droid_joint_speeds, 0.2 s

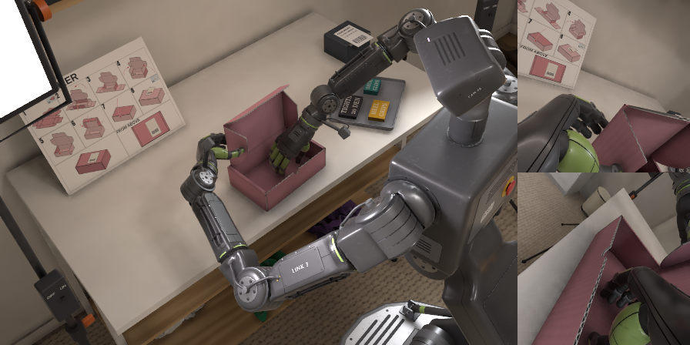R joints 93 29 -122 92 101 -20 -32, 504 -37 818, 22 0 -98, 13 99 3, 49, tips 13 18 124, 20 83 125, 4 81 125, -13 82 121, -27 84 110. L joints 41 33 -32 81 95 -46 27, 590 97 954, -9 -92 -37, -100 9 0, 49, tips 15 -12 124, 21 -76 126, 4 -76 125, -13 -77 121, -27 -79 110. Torso joints 392. Base. Camera -294 837 2017, 51 -48 -72, -74 -67 -9

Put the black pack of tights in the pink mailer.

[0.00, 0.00, 0.00, 0.00, 0.00, 0.00, 0.00, 0.46, 0.000, 0.000, 0.000, 0.000, 0.000, 0.000, 0.000, 0.000, 0.000, 0.000, 0.000, 0.000, 0.000, 0.000, 0.000, -0.01, 0.04, 0.08, -0.08, 0.11, -0.09, -0.14, 0.46, 0.000, -0.005, 0.000, 0.000, -0.011, 0.000, 0.000, -0.007, 0.000, 0.000, -0.011, 0.000, 0.000, -0.011, 0.000, 0.000, 0.000, 0.000, 0.00]
